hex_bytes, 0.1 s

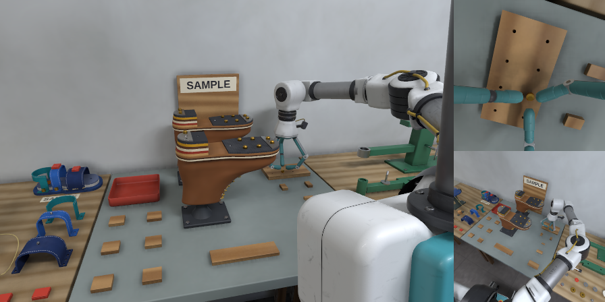R 201 472 941, 0 100 0, -3 0 -100, 20, tips 0 -16 168, 14 8 168, -14 8 168. Base. Camera 485, 0 38 93, 100 0 0

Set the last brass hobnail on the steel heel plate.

7FF8018387FE7FF7F2E34800800800800800800800800800800800800
